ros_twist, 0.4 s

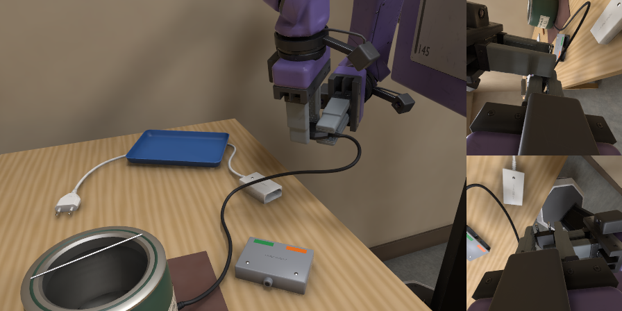R 397 74 121, -15 -19 -97, -61 -76 24, 34. L 367 91 117, 61 76 -24, -15 -19 -97, 13. Camera 579 595 344, -12 -89 -45, -99 15 -3

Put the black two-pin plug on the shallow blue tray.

right_twist: {linear: {x: 0.003, y: -0.002, z: -0.001}, angular: {x: 0.00, y: 0.00, z: 0.00}}
right_gripper: {position: 0.000}
left_twist: {linear: {x: -0.011, y: -0.012, z: 0.004}, angular: {x: -0.02, y: 0.00, z: 0.01}}
left_gripper: {position: 0.034}
